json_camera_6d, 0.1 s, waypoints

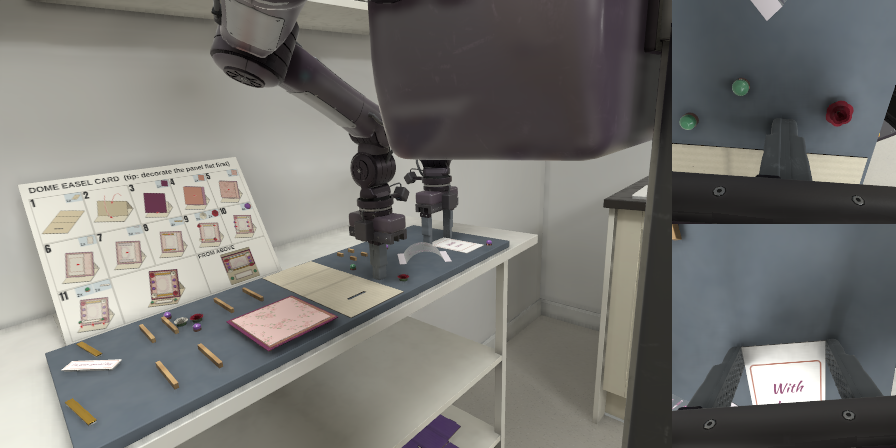R 253 33 1000, 8 97 24, 75 -22 62, 71. L 87 97 802, 8 97 24, 65 13 -75, 0. Base. Camera 1221, -8 -97 -24
{"right": {"position": [0.253, 0.033, 1.000], "rotation": [-0.652, -0.132, 0.747, 0.754, -0.219, 0.619], "gripper": 0.071}, "left": {"position": [0.087, 0.097, 0.802], "rotation": [0.754, -0.219, 0.619, 0.651, 0.129, -0.748], "gripper": 0.000}, "base": [0.000, 0.000, 0.000]}

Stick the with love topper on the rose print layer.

{"right": {"position": [0.252, 0.029, 1.001], "rotation": [-0.652, -0.138, 0.746, 0.754, -0.219, 0.619], "gripper": 0.056}, "left": {"position": [0.088, 0.110, 0.806], "rotation": [0.754, -0.220, 0.619, 0.651, 0.127, -0.748], "gripper": 0.000}, "base": [0.000, 0.000, -0.001]}
